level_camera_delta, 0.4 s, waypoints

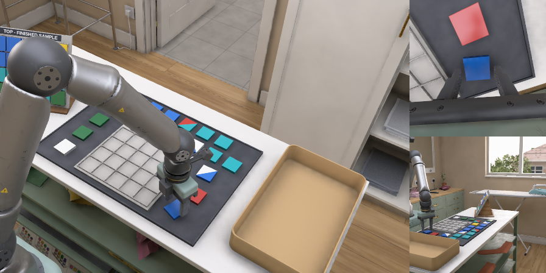R -13 919 674, 0 100 0, 64 0 -77, 54. Base. Camera 1818, 5 70 71, 100 -7 0

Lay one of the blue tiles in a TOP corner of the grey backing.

R500514500500499500500 B500500500
